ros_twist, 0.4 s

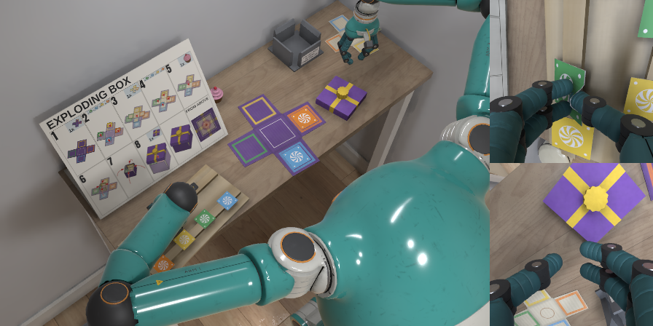R 522 -332 910, -1 0 -100, 43 90 -1, 16, tips 0 -17 145, 12 16 146, -12 16 146. L 422 354 833, 37 10 -92, -90 -22 -38, 0, tips 0 7 145, 12 -7 146, -12 -7 146. Base. Camera -162 503 2021, 43 -29 -85, -56 -83 0

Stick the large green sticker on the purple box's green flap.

right_twist: {linear: {x: 0.000, y: 0.000, z: 0.000}, angular: {x: 0.00, y: 0.00, z: 0.00}}
right_gripper: {position: 0.016}
right_thumb: {thumb_x: 0.000, thumb_y: 0.000, thumb_z: 0.000}
right_index: {index_x: 0.000, index_y: 0.000, index_z: 0.000}
right_middle: {middle_x: 0.000, middle_y: 0.000, middle_z: 0.000}
left_twist: {linear: {x: -0.001, y: -0.001, z: 0.023}, angular: {x: 0.00, y: 0.00, z: 0.00}}
left_gripper: {position: 0.001}
left_thumb: {thumb_x: 0.000, thumb_y: 0.000, thumb_z: 0.000}
left_index: {index_x: 0.000, index_y: 0.000, index_z: 0.000}
left_middle: {middle_x: 0.000, middle_y: 0.000, middle_z: 0.000}
cmd_vel: {linear: {x: 0.000, y: 0.000}, angular: {z: 0.000}}
